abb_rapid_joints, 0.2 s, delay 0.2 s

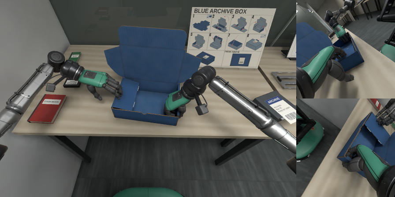R joints 39 37 -45 104 60 -85 -40, 432 -125 790, -2 -30 -95, 9 95 -30, 6, tips 15 45 123, 21 65 124, 5 66 124, -13 63 121, -28 66 109. L joints 42 36 -30 75 99 -87 -82, 498 166 836, -3 -30 -95, 11 95 -30, 78, tips 15 -1 125, 21 -93 125, 4 -95 125, -12 -93 122, -27 -94 108. Torso joints 247. Base. Head 0 45. Camera 132 0 1293, 62 0 -79, 0 -100 0
T_ROB_R: MoveAbsJ [38.8,36.7,-44.5,103.7,60.2,-85.1,-39.8], vmax, fine, tool0;
T_ROB_R: g_MoveTo 5.6;
T_ROB_R: Set_thumb [15.4,44.8,122.9];
T_ROB_R: Set_index [21.1,65.2,124.2];
T_ROB_R: Set_middle [4.6,65.7,123.7];
T_ROB_R: Set_ring [-12.5,63.3,121.2];
T_ROB_R: Set_little [-27.7,65.6,109.1];
T_ROB_L: MoveAbsJ [42.3,35.9,-29.6,75.5,98.8,-87.1,-81.5], vmax, fine, tool0;
T_ROB_L: g_MoveTo 77.9;
T_ROB_L: Set_thumb [14.6,-0.9,124.5];
T_ROB_L: Set_index [21.0,-92.6,125.0];
T_ROB_L: Set_middle [4.0,-95.0,125.4];
T_ROB_L: Set_ring [-12.4,-93.3,122.1];
T_ROB_L: Set_little [-27.2,-93.6,107.6];
Set_torso [247.3];
Set_base [0.0,0.0,0.0];
Set_head [0.0,44.9];

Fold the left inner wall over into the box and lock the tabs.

T_ROB_R: MoveAbsJ [38.9,36.5,-44.7,103.3,60.2,-85.2,-40.0], vmax, fine, tool0;
T_ROB_R: g_MoveTo 0.4;
T_ROB_R: Set_thumb [16.4,65.6,112.4];
T_ROB_R: Set_index [20.5,53.2,120.4];
T_ROB_R: Set_middle [4.6,64.6,122.9];
T_ROB_R: Set_ring [-12.1,62.5,120.4];
T_ROB_R: Set_little [-27.8,66.1,109.1];
T_ROB_L: MoveAbsJ [42.8,35.1,-30.3,74.6,97.9,-86.8,-81.5], vmax, fine, tool0;
T_ROB_L: g_MoveTo 76.2;
T_ROB_L: Set_thumb [14.6,-4.9,124.5];
T_ROB_L: Set_index [20.9,-95.0,125.7];
T_ROB_L: Set_middle [3.9,-96.1,125.5];
T_ROB_L: Set_ring [-12.4,-89.3,122.1];
T_ROB_L: Set_little [-27.2,-88.6,109.6];
Set_head [0.2,44.9];
